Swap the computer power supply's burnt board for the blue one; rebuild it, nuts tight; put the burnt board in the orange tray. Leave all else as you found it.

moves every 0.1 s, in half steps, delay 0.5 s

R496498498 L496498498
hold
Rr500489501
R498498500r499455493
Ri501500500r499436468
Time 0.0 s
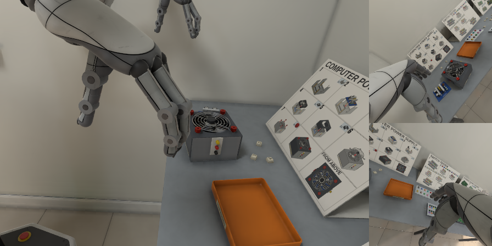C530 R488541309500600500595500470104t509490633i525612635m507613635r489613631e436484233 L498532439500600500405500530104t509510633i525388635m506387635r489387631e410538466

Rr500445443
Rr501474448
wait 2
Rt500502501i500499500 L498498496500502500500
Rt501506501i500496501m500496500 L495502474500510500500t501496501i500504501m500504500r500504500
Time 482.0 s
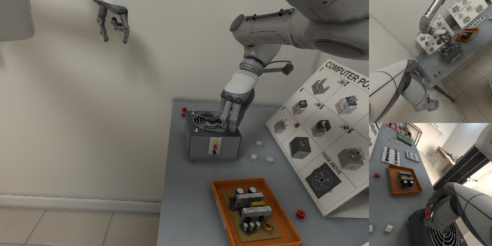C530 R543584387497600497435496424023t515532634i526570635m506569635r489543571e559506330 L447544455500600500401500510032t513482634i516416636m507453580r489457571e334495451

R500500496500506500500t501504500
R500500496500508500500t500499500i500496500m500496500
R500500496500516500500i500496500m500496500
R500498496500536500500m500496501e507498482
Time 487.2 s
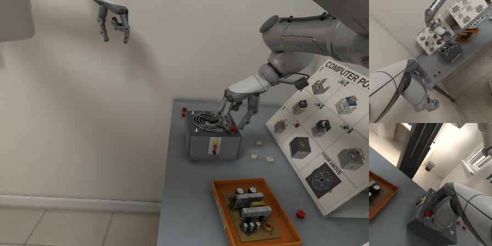C530 R544584387496600501401496485023t515531634i526570635m506570636r489543571e563507312 L447544455500600500401500510032t513482634i516416636m507453580r489457571e335495452

hold
R500502498t500501501i500500501m501498500
R498506498500504500500t501504501i500497501m501495500
R498504498500506500500t501504500i500496500m500495499
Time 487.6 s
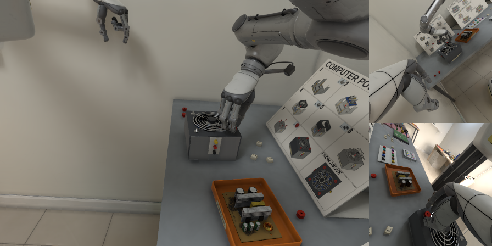C530 R543584387496600497433496425023t515531634i526570635m506570636r489543571e559505329 L447544455500600500401500510032t513482634i516416636m507453580r489457571e334495451

R500500496500506500500t501506500i500494500m500494500
R500498496500508500500t500501500i500494500m500495500
R500498496500516500500i500495500
R500498496500536500500t501505498i499499499m500500499
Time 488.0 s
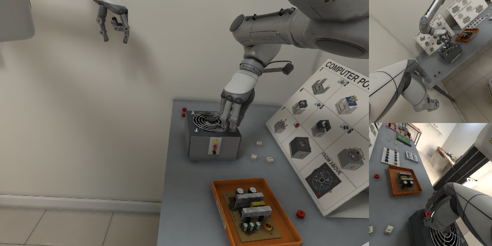C530 R543584387497600496435495424022t515531634i526570635m506570636r489543571e559505330 L447544455500600500401500510032t513482634i516416636m507453580r489457571e334495451

R500500496502560500500t501510497i499499498m499499498r500500497
R500500496502584500500t501514496i499498498m499497497
R500498494502604500500t501513496r500500497e522506411
R500498494502614500500t501511497i499496499m500497499r500500497
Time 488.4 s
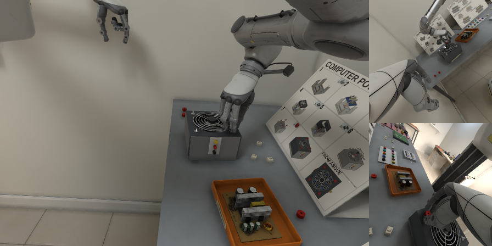C530 R543584387497600496431495428014t516534635i526564636m507563636r489543571e559506329 L447544455500600500401500510032t513482634i516416636m507453580r489457571e334495451

R500498494502616502500t500510497i499495498r500500497
R500498496502616502500t500509497r500500497e507498386
R500500496502614500500t500509497r500501497
R498500496504608500500t500509498r500501497
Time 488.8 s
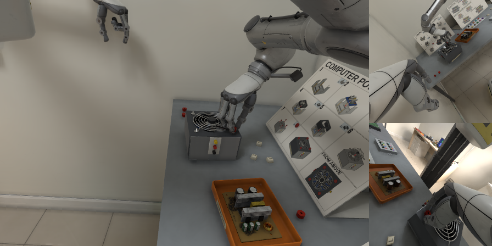C530 R543585387497600498408496460011t516536634i525563635m506562634r489543569e561507321 L447544455500600500401500510032t513482634i516416636m507453580r489457571e334495451

R496498496504604500500t499508498r500501497e472542405
R496498498504602500500t499508498i499494499r500501497e446586412
R494498500504604500500t499509498
R494498500504606498500t499509497r500501498
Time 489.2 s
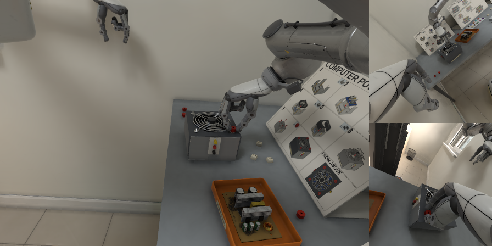C530 R544585387497600500409497540010t516537634i525564635m506562634r489543566e564507298 L447544455500600500401500510032t513482634i516416636m507453580r489457571e334495451

R496498500504612496500t499510497r500502499e377650483
R498498500502616496500t499510496
R498498500502618496500t499511496
R498498502500618496500t499510497
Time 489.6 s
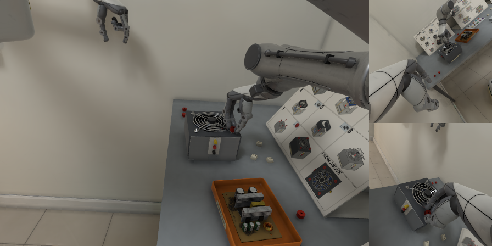C530 R544585387498600502461498592010t516537634i526564635m506562634r489545562e559515279 L447544455500600500401500510032t513482634i516416636m507453580r489457571e334495452

R498498500500616496500t499510497
R498498500498604498500t499510497e408556606
R498498500498584498500t499510497
R498498500498556496500t499511497
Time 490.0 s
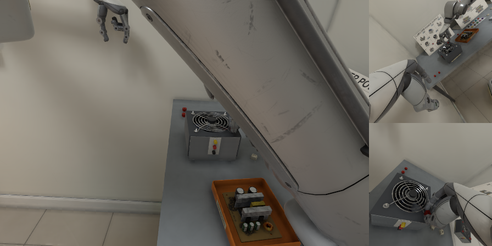C530 R543584387500600503538497593010t516536634i526563635m506561634r489547560e537542274 L447544455500600500401500510032t513482634i516416636m507453580r489457571e335495452

R498498498498526496500t499511497i499495498
Rt499511497
R500498498t498510497i499494498
Rt498510497
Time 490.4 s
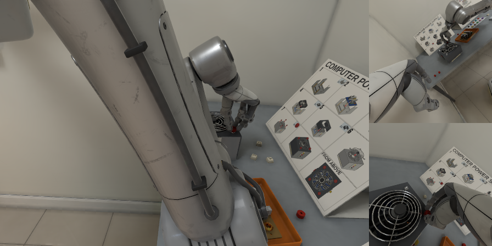C530 R543584387503600503593497537010t516537634i526563635m506561634r489547560e513560291 L447544455500600500401500510032t513482634i516416636m507453580r489457571e335496452

R500496498500492500500t499505499i499497499m500499500
R500494498500478500500t500501500i500501500m500499500
R502492498500450500500t500499500m500501500e546482450
R502494498500416502500i500501500e577464415
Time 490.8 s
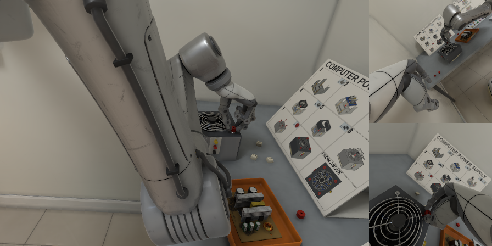C530 R543584387505600501599495513009t516537634i526564635m506561634r489547560e507562300 L447544455500600500401500510032t513482634i516416636m507453580r489457571e335496452

R500498496500394502500t500499500i500502500m500502500
R500498494502386502500t500499500m500502500e610420400
R500498496502384502500t499496500i500504500m500505500
R500498498502382502500m500505500
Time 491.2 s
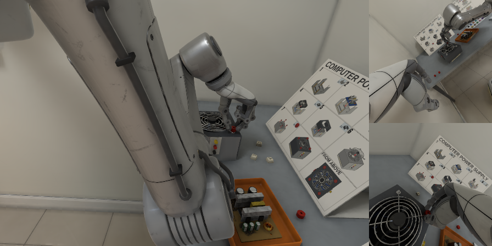C530 R543584387505600501598495520010t516536634i526564635m506561634r489547560e508562298 L447544455500600500401500510032t513482634i516416636m507453580r489457571e335496452

R500498498502384504500m500503500
R502496498502388506500i500502500m500502501r500498504
R504496496502394506500m500502501r500499505
R506494496502398504500r500499506e579380567
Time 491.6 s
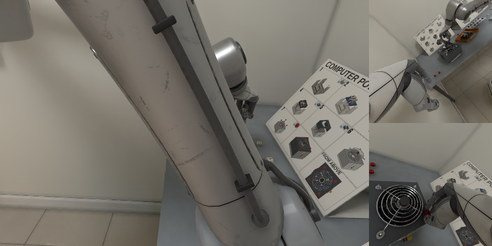C530 R543584387504600502563496578013t516535634i526566635m506563634r489547560e527551280 L447544455500600500401500510032t513482634i516416636m507453580r489457571e335496452

R506494498500400504500m500502500r500499506
R500492500500394504500r500499505
R496492502500386504500r500498504
R496494502500384504500
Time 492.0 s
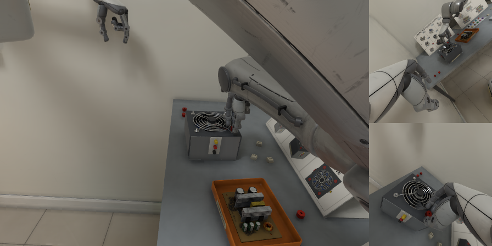C530 R543584387501600503484497599021t515532634i526569635m506567634r489547561e553524275 L447544455500600500401500510032t513482634i516416636m507453580r489457571e335496452

R496494502498384502500
R498496500496384500500r500500501
R498496500496382500500
R498498500496384498500e473492615
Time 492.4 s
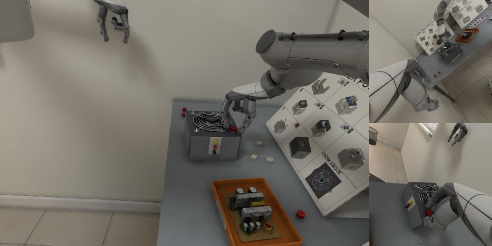C530 R544584387498600502422497563022t515532634i526570635m506570635r489545569e564507290 L447544455500600500401500510032t513482634i516416636m507453580r489457571e335495452

R498498500496394498500
R498496500496434498500
hold
hold
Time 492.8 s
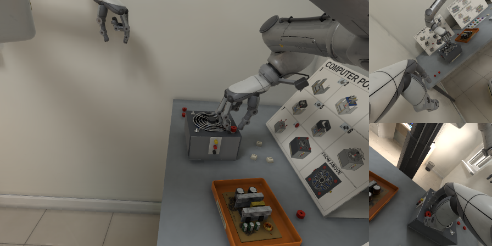C530 R544584387496600501401496485023t515531634i526570635m506570635r489543571e563507312 L447544455500600500401500510032t513482634i516416636m507453580r489457571e335495452

hold
R500502498500502500500t500502500i500499500m501499500
R500504498500504500500t501505500i500496500m501496500
R500504498500504500500
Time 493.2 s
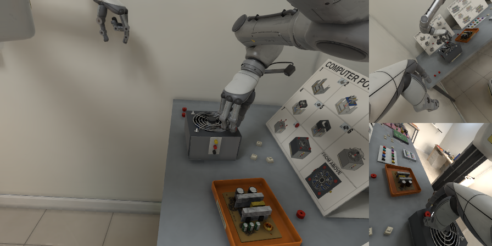C530 R543584387496600497434495425023t515531634i526570635m506570635r489544571e559506329 L447544455500600500401500510032t513482634i516416636m507453580r489457571e334495451

R500500498500506500500t500499500i500496500m500496500
R500500496500510500500i500496500m500496500
R500500496502516500500i500496500m500496500
R500500496502536500500i500496500m500496500
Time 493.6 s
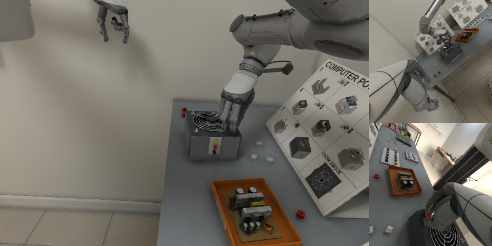C530 R543584387497600496434495425022t515532634i526570635m506570635r489544571e559506330 L447544455500600500401500510032t513482634i516416636m507453580r489457571e334495451

R500498496500558500500t501505499i499500500m499500500e512502462
R500498496500584500500t501510498i499498499m499498499r500500497
R500498496502604500500t501514497i499497499m499496498
R500498494502614500500t501511497i499496498r500500497e518506393
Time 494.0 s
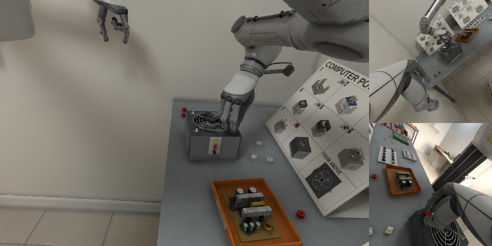C530 R543584387497600496431495428017t516533634i526565635m507565635r489544571e559507329 L447544455500600500401500510032t513482634i516416636m507453580r489457571e334495451

R500498494502616502500t501511497i499495498m500496498r500500497
R498498494502616502500t500510497r500500497
R500500494502616500500t500510497m500495498r500500497
R500500496504612500500t500510497r500500497
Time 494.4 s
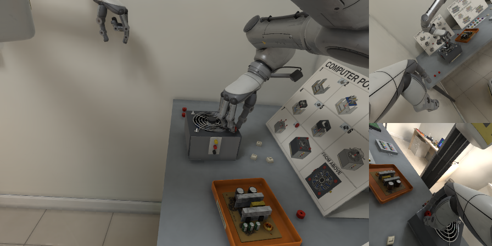C530 R543585387497600498405496469012t516535634i525562635m506563635r489544570e562508316 L447544455500600500401500510032t513482634i516416636m507453580r489457571e334495451

R498498496504606500500t500509497r500501497e472540403
R496498496504604500500t500509498i499493498r500501497
R494498498504604500500t500509498r500501497e419618429
R494498498504608498500t500508498r500501498
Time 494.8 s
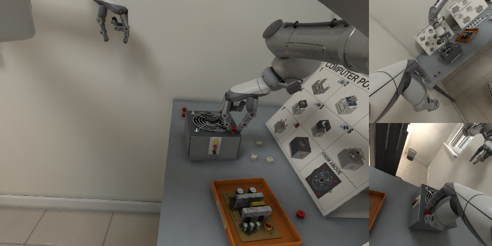C530 R544585387497600500408497540010t516536634i525562635m506562635r489544567e564508298 L447544455500600500401500510032t513482634i516416636m507453580r489457571e334495451

R496500498504614496500t500510497i499495499
R498498498502616496500t500510497r500502499
R498498498502616496500t500510497
R498500500500618496500t499509497m500496498
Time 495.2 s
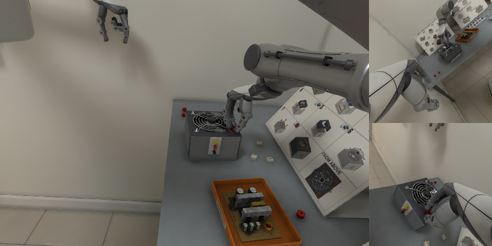C530 R544585387498600502463498593010t516537634i526563635m506563635r489545563e559515278 L447544455500600500401500510032t513482634i516416636m507453580r489457571e334496452

R498500500498618498500t499509497i498494497e386580607
R498500498498604498500t499510497m500498499
R498500498498582498500t499510497
R498498498498552498500t499510497
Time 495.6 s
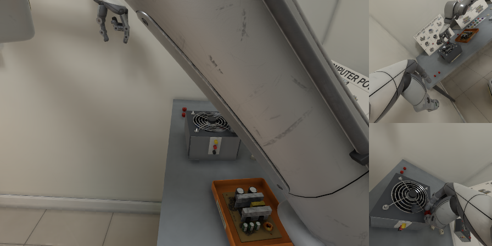C530 R544584387500600504539496592009t516537634i526563635m506562635r489546561e536543274 L447544455500600500401500510032t513482634i516416636m507453580r489457571e335495452

R498498498498524498500t499510497
Rt499510497
Rt499510497
Rt499509497
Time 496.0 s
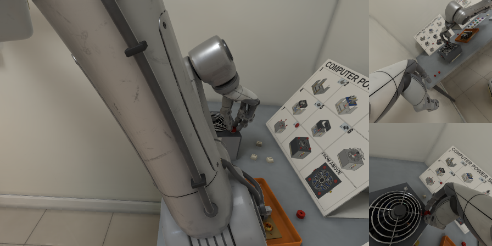C530 R544584387503600503593496535009t516536634i526562635m506560634r489547560e512560292 L447544455500600500401500510032t513482634i516416636m507453580r489457571e335495452

R500496498500490500500t499504499i500497500m500499500
R500494496500474500500t500499500i500499500m500500499
R502494496500446500500i500501500m500501500e550480444
R502496496500414500500t500499500
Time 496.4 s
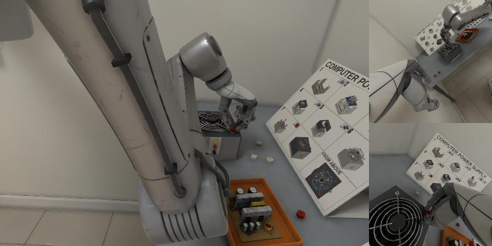C530 R543584387504600501599496513009t516536634i525562635m506561634r489547560e506563300 L447544455500600500401500510032t513482634i516416636m507453580r489457571e335495452

R502498496500392500500t500499500i500502500m500502501e602440396
R500498496502384502500t500498500i500502500m500502500
R500496496502384502500t499496500i500504500m500505500
R500496498502382504500
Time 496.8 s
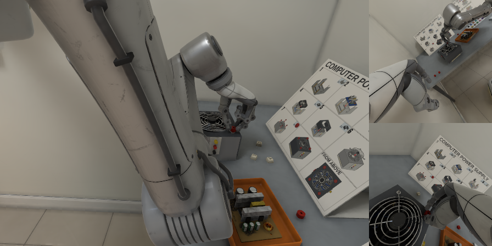C530 R543584387504600501598496521010t516536634i526563635m506561634r489547560e508562298 L447544455500600500401500510032t513482634i516416636m507453580r489457571e335495452

R500496498502384504500t500498500m500502500
R502496498502388504500i500502500m500503501r500498505
R504496496502392504500i500502500r500497507
R508494496502396504500m501503501r500497507e579382573
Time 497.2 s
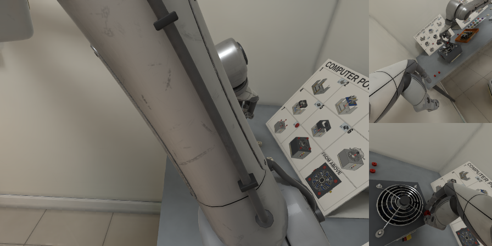C530 R543584387504600502561496579013t516535634i526565635m506563634r489547560e527551279 L447544455500600500401500510032t513482634i516416636m507453580r489457571e335496452

R506492498500396504500r500499506
R500492500500390504500
R498492502500386504500m500501500
R496492502498384504500r500500501
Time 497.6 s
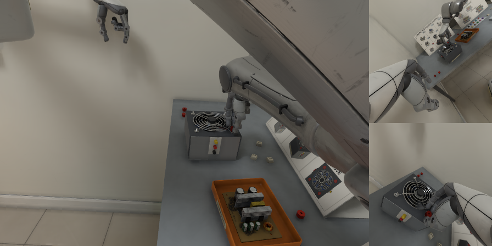C530 R543585387501600503473498596020t515531634i526568635m506567635r489546563e558517278 L447544455500600500401500510032t513482634i516416636m507453580r489457571e335496452

R496494502496384502500
R498496502496384500500r500500501
R498496500498384500500e479492623
R498496500498382500500
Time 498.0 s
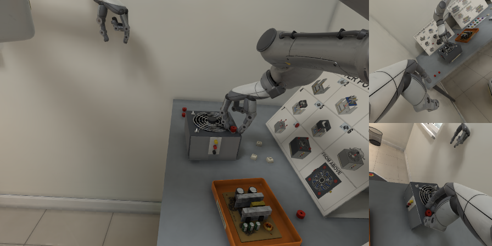C530 R544584387498600502419497559022t515531634i526570635m507569635r489544570e564507290 L447544455500600500401500510032t513482634i516416636m507453580r489457571e335495452

R498496500496400498500
R500498500496444498500
hold
hold
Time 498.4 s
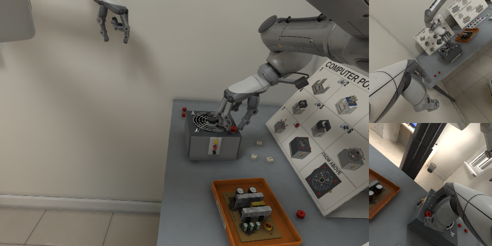C530 R544584387496600500402496481023t515531634i526570635m507570635r489544571e563508314 L447544455500600500401500510032t513482634i516416636m507453580r489457571e335495452

R500500498m500499500
R500504500500504498500t501504500i500497500m500496500
R500502500500506498500i500496500m500495500
R500500500500506500500m500495500
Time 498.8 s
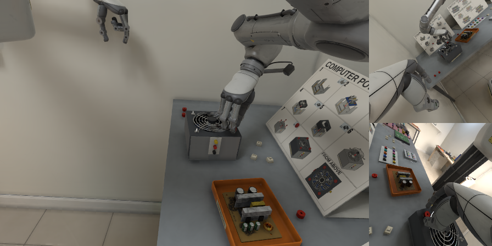C530 R543584387497600497434495425023t515531634i526570635m507570635r489544571e559506329 L447544455500600500401500510032t513482634i516416636m507453580r489457571e334495452

R500498498500508500500t500503500i500496500m500495500
R498498496500516500500t500503500i500496500m500495500
R498498496502536500500t500499500i500496500
R500500496502560500500t500501500i500501500m500499500
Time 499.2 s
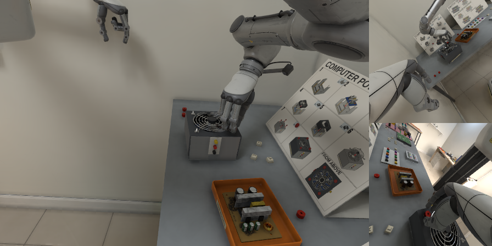C530 R544584387497600496434495425021t516532634i526569635m507569635r489544571e559506330 L447544455500600500401500510032t513482634i516416636m507453580r489457571e334495451

R500500496502586500500t501506498i499499499m500498498r500500499e518504441
R502498496500604502500t501511497i499498499m500497498r500500497
R502498496502612502500t501513496i499495499m500496498
R500500494502616502500t501511497r500500497
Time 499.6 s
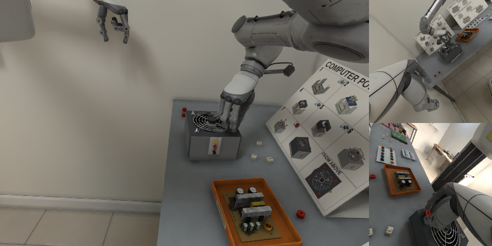C530 R543584388497600496429496430013t516535634i526564635m507563636r489544571e559507329 L447544455500600500401500510032t513482634i516416636m507453580r489457571e334495451

R498498494502616500500t501510497r500500497e509498382
R498500494502616500500t501510497i499495498r500500497
R498500494504612500500t501510497r500500497
R496500496504606500500t500510497r500501497e468548401
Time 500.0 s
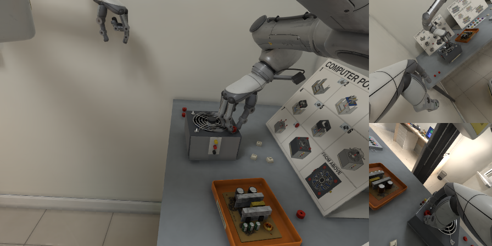C530 R543584388497600498402496479011t516536634i525564635m507562635r489544570e562507316 L447544455500600500401500510032t513482634i516416636m507453580r489457571e334495451

R494500496504604500500t500509497r500501497e442592412
R494500498504604500500t500510498r500501497
R494500500504608498500t500510498e394638456
R494500500504612498500t500510498r500501498
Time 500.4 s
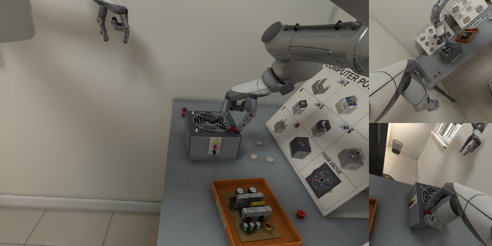C530 R544585388497600500419498558010t516537634i526564635m507561635r489544566e564507293 L447544455500600500401500510032t513482634i516416636m507453580r489457571e334495451

R496500500502616496500t501511497
R496500500502616496500t501511496r500501499
R496500502500618496500t500511496
R498500502500618498500t500510497e386582607
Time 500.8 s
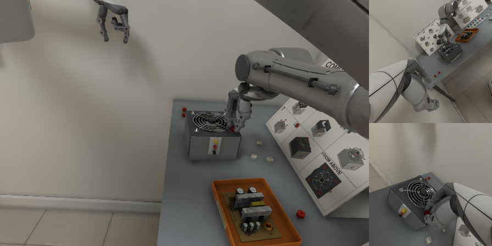C530 R544584387498600502480498598010t516537634i525564635m507561635r489545562e555521275 L447544455500600500401500510032t513482634i516416636m507453580r489457571e334496452

R498500502498604498500t500511497
R496500500498580498500t500510497
R496500500498552498500t500511497m499498500
Rt500510497
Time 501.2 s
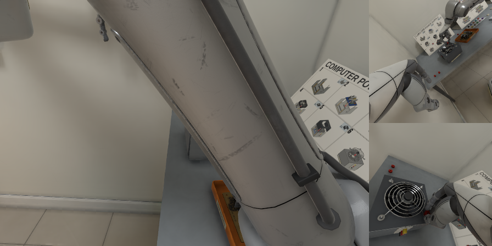C530 R544584387501600504557496582009t516537634i525563635m507560634r489546560e529549277 L447544455500600500401500510032t513482634i516416636m507453580r489457571e335495452

R500500498498506498500t500510497m500497499
R500500498t500508498i499497499m500498499
Rt499505499i500498500m500500499r500500501
R500498500500490500500t500502499i500499500m499500500
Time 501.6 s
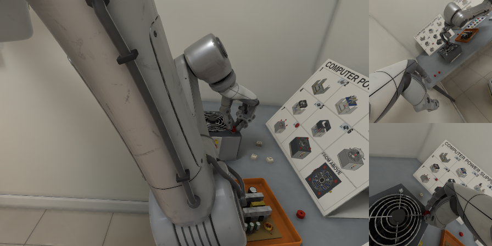C530 R544584387503600502598496518009t516537634i525563635m507561635r489546560e507563299 L447544455500600500401500510032t513482634i516416636m507453580r489457571e335496452

R500496498500474500500t500501500i500499500r500500499e527492475
R500494498500446500500t500500499i500500499m500500501r500500499
R502496496500416500500t500499500i500501500m501501500
R502498496500398502500t500499500i500502500e594444400
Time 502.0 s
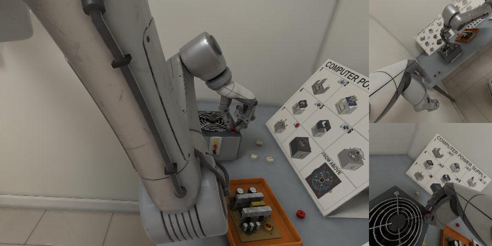C530 R543584387504600501599495513008t516538634i525563635m507560635r489546560e506563300 L447544455500600500401500510032t513482634i516416636m507453580r489457571e335496452

R500498496502392502500t500498500i500503500m500503500
R500498498502390502500t499494500i500505500m500507500r500500501
R500498498502388502500t499495500m500510500r500498505
R500498498502388504500r500499507
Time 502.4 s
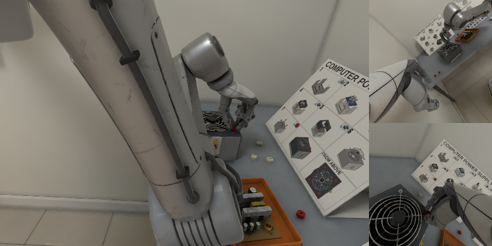C530 R543584388504600501592495539009t516537634i525563635m506561635r489546560e515559290 L447544455500600500401500510032t513482634i516416636m507453580r489457571e335496452

R502496496502390504500m500503500r500499506
R504496496502392504500i500501500r500499506
R506494496502396504500
R506494498500396504500r500499503e557414584
